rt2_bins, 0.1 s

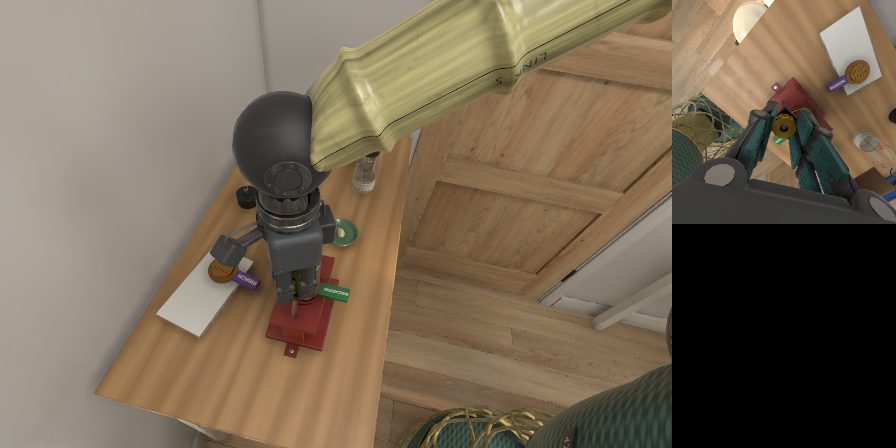R 634 51 215, 1 0 -100, 75 -66 0, 27. Camera 489 228 628, 28 -56 -78, -85 -52 7

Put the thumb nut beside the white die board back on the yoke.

0 128 128 128 128 128 128 162
